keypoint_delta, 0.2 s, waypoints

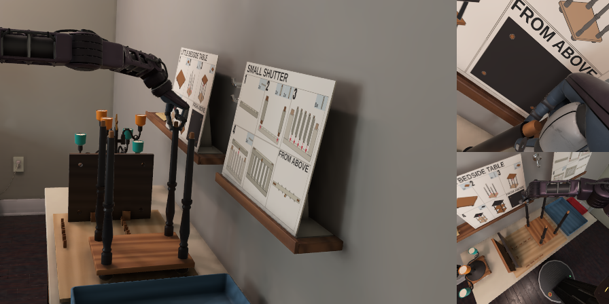R -133 293 1525, 0 100 0, 97 0 24, 6, tips 11 25 104, 13 50 106, 6 37 55, -8 34 49, -18 33 45. Base. Camera 707, 2 23 97, 100 -9 0

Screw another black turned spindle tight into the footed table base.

R499499502508500509496499490t505514496i503485494m500500499r500501499l500500500 B500500500
